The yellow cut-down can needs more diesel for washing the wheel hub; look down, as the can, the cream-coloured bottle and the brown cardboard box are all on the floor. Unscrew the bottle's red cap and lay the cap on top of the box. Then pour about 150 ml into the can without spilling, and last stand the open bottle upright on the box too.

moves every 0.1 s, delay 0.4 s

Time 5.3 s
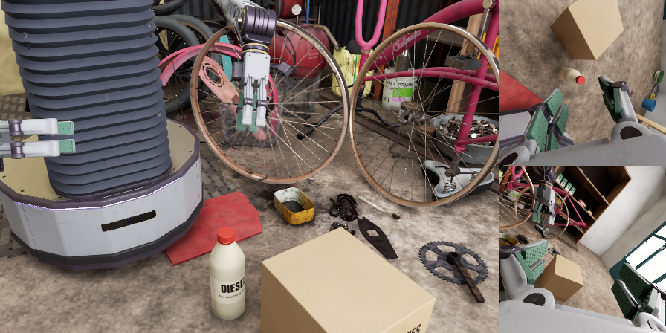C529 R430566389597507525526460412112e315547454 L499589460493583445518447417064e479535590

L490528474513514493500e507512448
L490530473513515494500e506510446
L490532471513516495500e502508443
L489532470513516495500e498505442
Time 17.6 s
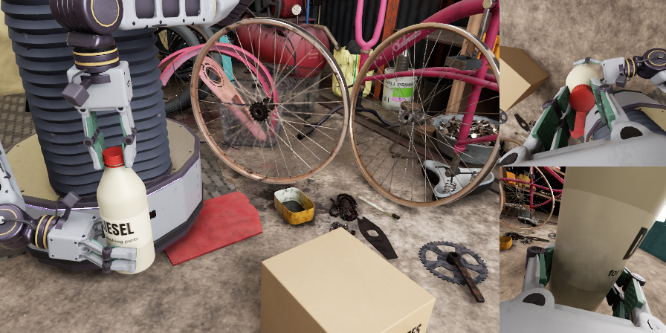C529 R445627401598517502502500400080e342552461 L442577401500600500401500489036e487524491

hold
hold
R501496500
hold
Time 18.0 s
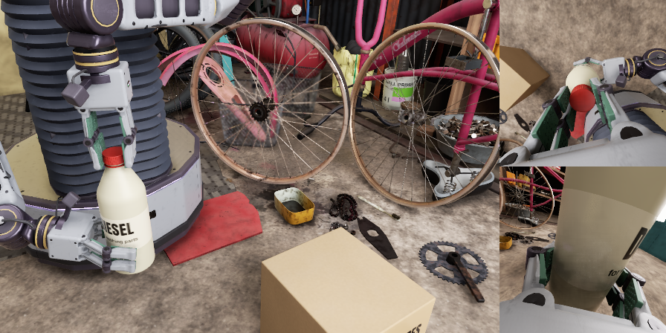C529 R445627401598517502502500400079e342552461 L442578401500600500401500489036e487524491

hold
hold
L500499501500494500500
L500499501500487500500
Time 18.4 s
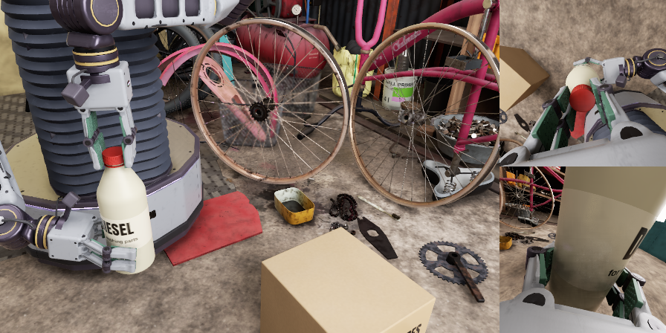C529 R445627401598517502502500400079e342552461 L442577401500600500401500489036e487524491

L500499501500475501500
L501499501500464501500e489511504
R500498500 L500499501500457501500
L500499501500455501500
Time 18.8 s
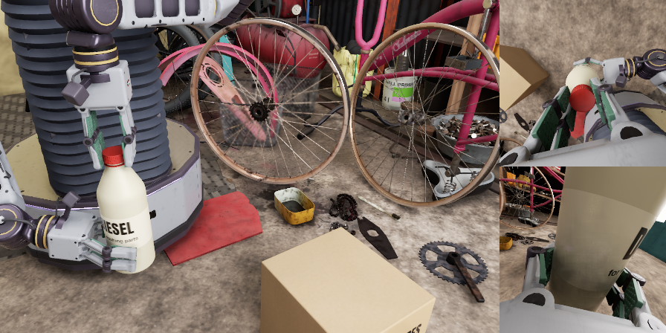C529 R445626401599517503503500400079e342551460 L442577401500600500401500487036e487524491

L500499501500455501500e484511505
L500499501500455500500
L500499501499455500500
L500499501499454501500e483512505
